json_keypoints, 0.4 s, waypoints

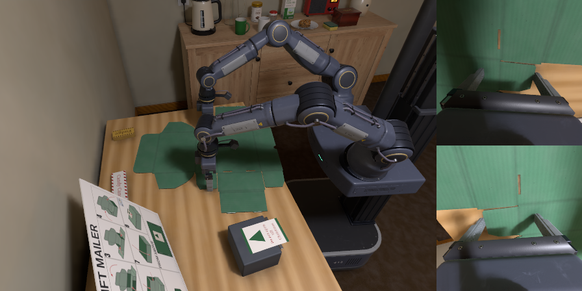R 622 -149 19, 0 4 -100, 2 100 4, 110. L 627 146 18, -1 -4 -100, 2 100 -4, 110. Base. Camera 628 785 758, -4 -73 -68, -100 6 -1
{"right": {"points": [621.7, -153.9, 138.8, 620.5, -214.2, 16.4, 623.1, -84.3, 21.5]}, "left": {"points": [628.1, 150.0, 137.7, 628.7, 210.6, 15.4, 626.1, 80.7, 20.2]}, "base": [0.0, 0.0, 0.000]}

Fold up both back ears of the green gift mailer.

{"right": {"points": [621.5, -141.5, 172.2, 620.6, -200.3, 49.0, 622.9, -70.5, 55.6]}, "left": {"points": [626.2, 137.8, 171.5, 627.2, 196.5, 48.3, 625.2, 66.7, 55.1]}, "base": [0.2, 0.2, -0.001]}
